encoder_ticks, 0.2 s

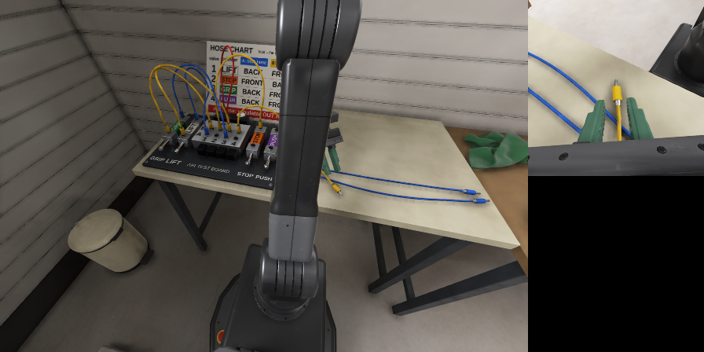R joints -9 31 96 -22 98 -23, 380 -94 54, -61 -46 -65, -61 80 1, 26. Torso joints 287. Base. Head 13 48. Camera -92 18 506, 65 15 -74, 23 -97 0
1949,2405,3143,1803,3161,1789,26,287,0,0,2048,2197,2595

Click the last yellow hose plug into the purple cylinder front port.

1949,2407,3146,1802,3155,1791,27,287,0,0,2048,2197,2595
